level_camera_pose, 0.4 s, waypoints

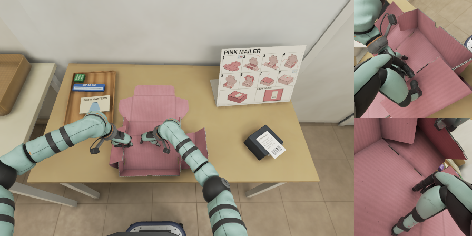R -102 885 358, -3 100 1, -99 -3 16, 55, tips 10 -9 103, 12 79 107, 5 38 53. L -201 787 305, -23 97 -3, -96 -23 -16, 0, tips 15 -33 88, 17 -48 92, 5 -38 52. Base. Camera 897, 3 87 49, 100 -4 0
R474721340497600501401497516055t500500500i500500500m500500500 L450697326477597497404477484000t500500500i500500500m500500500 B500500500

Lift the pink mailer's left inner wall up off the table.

R475724339497600501401497516040t502515503i501494501 L436695326504600501401504484001t501494499i501508495
